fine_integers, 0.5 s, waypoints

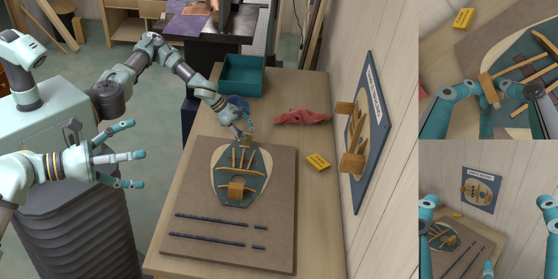R 408 69 461, 46 88 -7, 82 -46 -33, 142, tips 0 -82 147, 71 41 147, -71 41 147. L 264 641 93, 62 31 -72, 50 -87 5, 10, tips 0 17 147, 8 -9 143, -7 -9 144. Base. Camera 962 -255 1033, -54 54 -65, 71 71 0
40760,6902,46053,-16869,-6630,-12725,14210,0,-8182,14668,7069,4079,14674,-7069,4080,14675,26431,64095,9317,-26830,-7445,-11011,1000,0,1658,14653,793,-853,14350,-660,-850,14359,0,0,0

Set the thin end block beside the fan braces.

40810,6928,46034,-16882,-6629,-12714,14210,0,-8180,14669,7068,4078,14675,-7068,4080,14675,24505,65020,8353,-26617,-7836,-11018,0,0,575,14124,392,-264,13980,-227,-166,13966,1,2,2
